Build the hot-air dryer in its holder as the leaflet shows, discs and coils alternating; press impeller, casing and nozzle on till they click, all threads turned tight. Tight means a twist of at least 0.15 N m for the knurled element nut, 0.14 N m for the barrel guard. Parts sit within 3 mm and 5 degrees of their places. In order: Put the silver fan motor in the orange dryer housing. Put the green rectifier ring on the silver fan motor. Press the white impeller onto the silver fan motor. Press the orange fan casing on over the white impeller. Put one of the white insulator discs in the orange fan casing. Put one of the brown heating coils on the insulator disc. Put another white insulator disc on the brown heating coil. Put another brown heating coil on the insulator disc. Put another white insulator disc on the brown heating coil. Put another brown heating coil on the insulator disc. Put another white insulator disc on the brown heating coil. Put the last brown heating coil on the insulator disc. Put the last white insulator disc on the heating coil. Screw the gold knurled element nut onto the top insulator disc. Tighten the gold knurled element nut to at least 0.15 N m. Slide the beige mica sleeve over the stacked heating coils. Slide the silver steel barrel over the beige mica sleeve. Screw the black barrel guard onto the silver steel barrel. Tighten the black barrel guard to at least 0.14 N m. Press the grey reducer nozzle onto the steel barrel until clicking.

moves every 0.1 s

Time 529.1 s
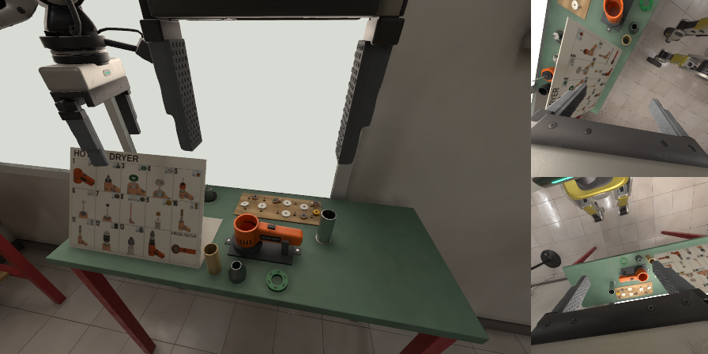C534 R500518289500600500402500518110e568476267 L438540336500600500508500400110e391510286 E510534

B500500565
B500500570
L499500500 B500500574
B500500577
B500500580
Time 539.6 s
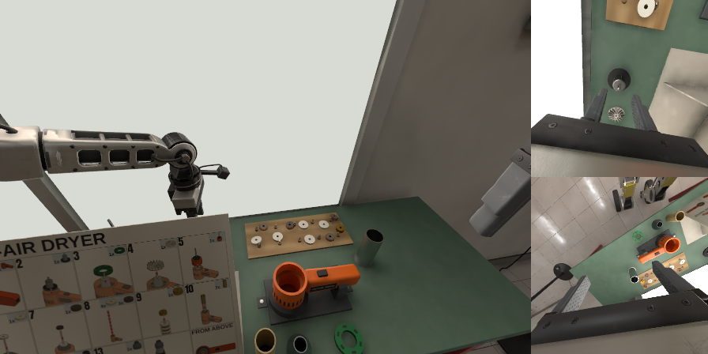C537 R570543281499600501401499517110e624509237 L456611348500600500508500400043e404532303 E509537

R514520486
R507512493
hold
hold
hold
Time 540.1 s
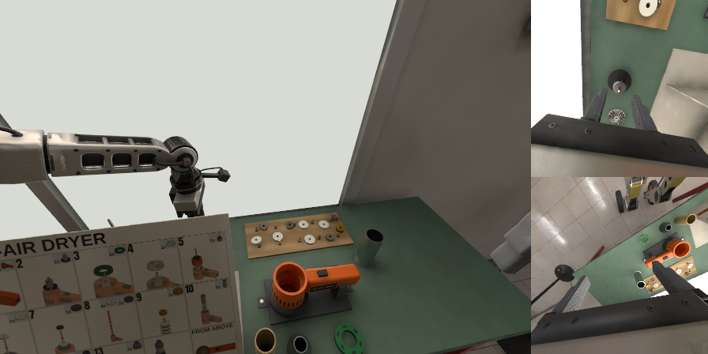C537 R574549277500600500401500517110e627514231 L456612348500600500508500400043e405533304 E509537

R500500500
L500501500
L500508500
L500517500
L500523500
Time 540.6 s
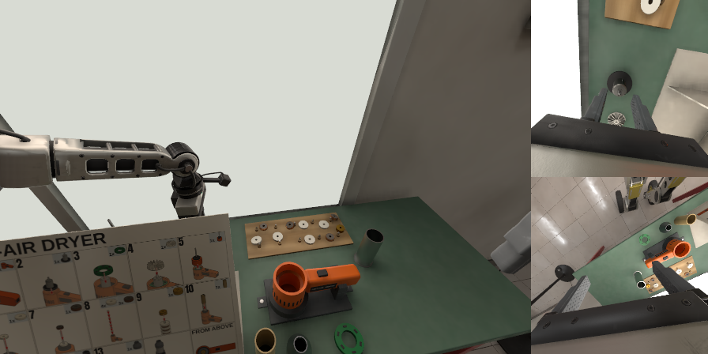C537 R574549277500600500402500517110e627514232 L456617348500600500508500400043e405534304 E509537

L499524500
L500519499
L500513500e505502503
L500508500e503500502
L500503501
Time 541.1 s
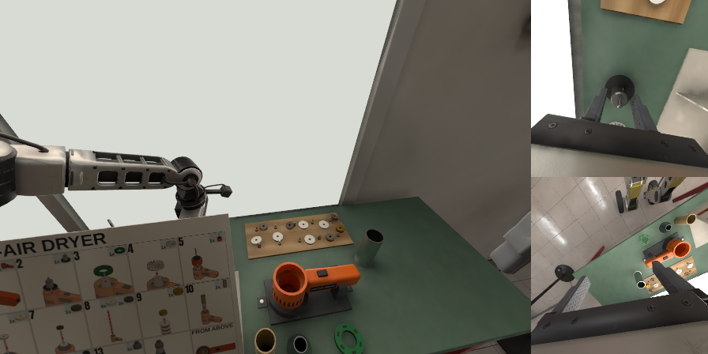C537 R574549277500600500402500517110e627514232 L456625348500600500508500400043e407537305 E509537

hold
L500500500500500500496
hold
L500501500500500500496
hold
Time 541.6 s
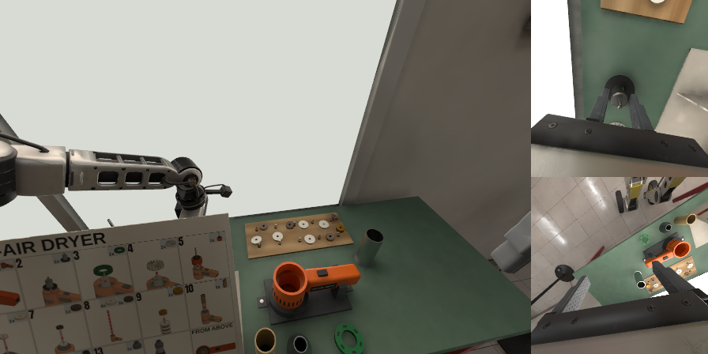C537 R574548277500600500402500517110e627514232 L456625348500600500508500400034e408538305 E509537

L500500500500500500496
hold
L500499500500500500496
hold
L500500500500500500496
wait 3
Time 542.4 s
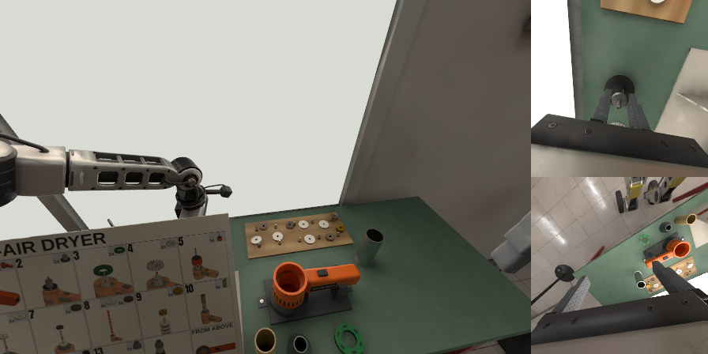C537 R574548277500600500402500517110e627514232 L456625348500600500508500400028e408538305 E509537

L506487500
L514475501
L527472502
L538475500
L544477498
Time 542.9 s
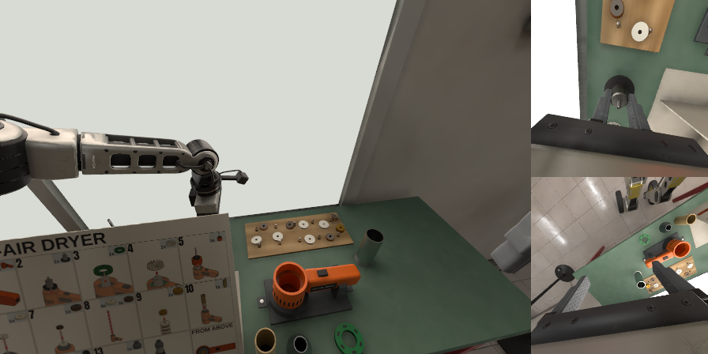C537 R574548277500600500402500517110e627514232 L469613348500600500508500400028e412534308 E509537

L544479495
L544480491
L543481487
L542482482e525488507
L539483477
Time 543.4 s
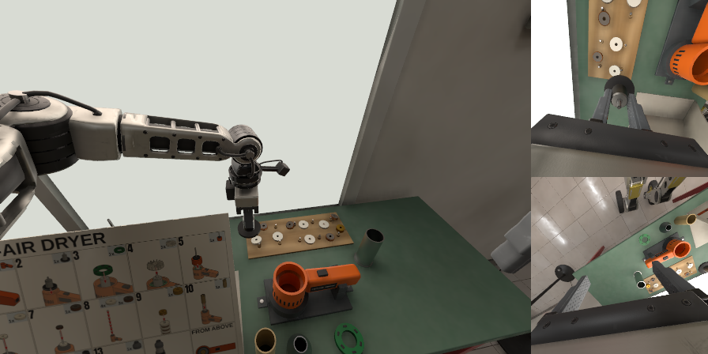C537 R574548277500600500402500517110e627514232 L493602341500600500508500400028e427529313 E509537

L536483471
L534484468
L530486465
L526488461
L523491458
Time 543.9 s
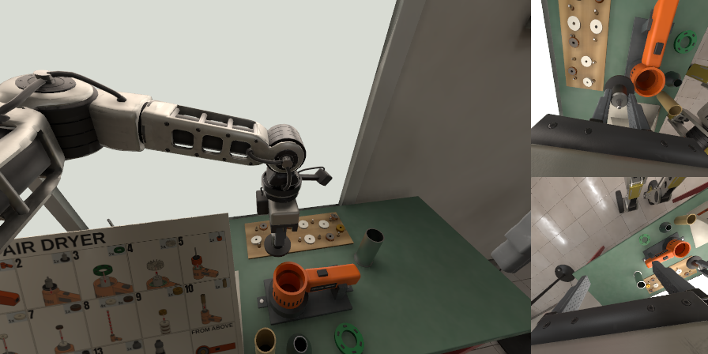C537 R574548277500600500402500517110e627514232 L509595322500600501508501400028e438524315 E509537

L519495459
L513502467
L508508477
L504507488
hold
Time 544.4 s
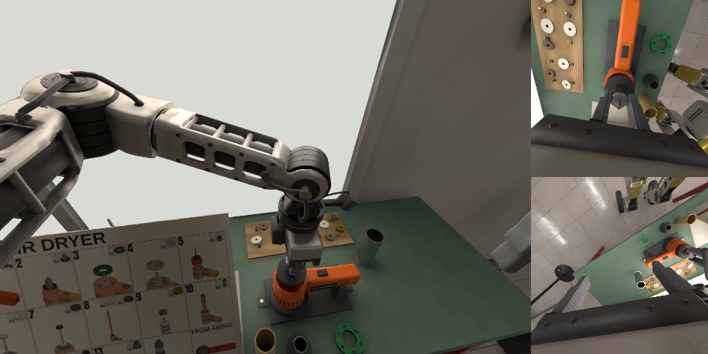C537 R574548277500600500402500517110e627514232 L514596308500600500508500400028e445524315 E509537

hold
hold
L500506500500500500490
L499512500
L499512500
L500507500
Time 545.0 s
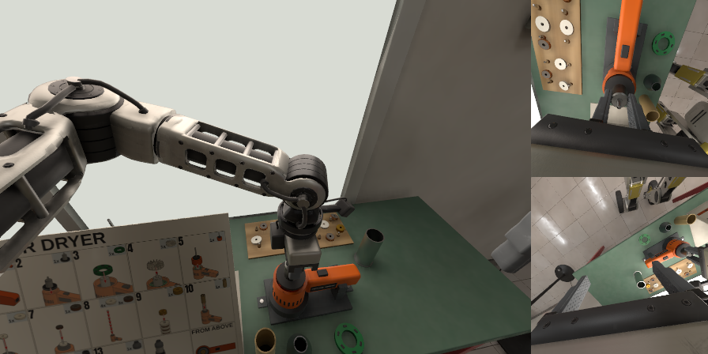C537 R574548277500600500402500517110e627514232 L514600308500600500508500400027e445526315 E509537

L500505500
L500505500
L500504500
hold
hold
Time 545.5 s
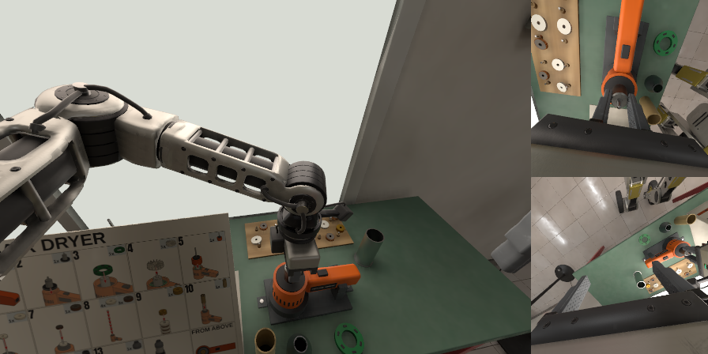C537 R574548277500600500402500517110e627514232 L514603308500600500508500400027e445527316 E509537

hold
L500507500
L500515500
L500513500
L500507500
